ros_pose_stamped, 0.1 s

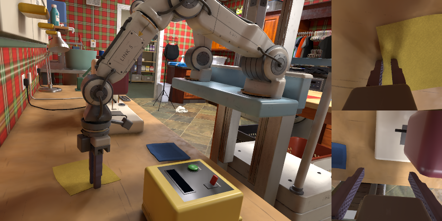R 560 -238 275, 0 0 -100, 0 -100 0, 80. L 776 152 13, 1 -3 -100, 26 -96 3, 14. Camera 841 669 344, -43 -87 -24, -90 42 8
right_pose: {position: {x: 0.5602, y: -0.2383, z: 0.2750}, orientation: {x: 1.000, y: 0.000, z: 0.000, w: 0.000}}
right_gripper: {position: 0.0800}
left_pose: {position: {x: 0.7757, y: 0.1516, z: 0.0131}, orientation: {x: 0.991, y: 0.133, z: 0.001, w: 0.018}}
left_gripper: {position: 0.0144}

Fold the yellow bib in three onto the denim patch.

right_pose: {position: {x: 0.5603, y: -0.2383, z: 0.2752}, orientation: {x: 1.000, y: 0.000, z: 0.000, w: 0.000}}
left_pose: {position: {x: 0.7753, y: 0.1496, z: 0.0118}, orientation: {x: 0.990, y: 0.132, z: -0.009, w: -0.046}}
left_gripper: {position: 0.0129}
